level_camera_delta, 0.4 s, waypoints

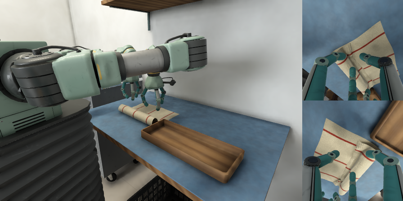R 14 287 750, 3 100 4, -72 5 -69, 74, tips 0 -45 147, 39 23 146, -39 22 146. L -118 285 882, 0 100 1, 72 0 69, 41, tips 0 28 146, 25 -14 146, -24 -14 146. Base. Camera 368, -1 33 94, 100 3 0

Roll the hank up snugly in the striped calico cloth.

R422498503520500478499t500501500i500500500m500500500 L394488492500500500499t500500500i499500500m500500500 B500500500
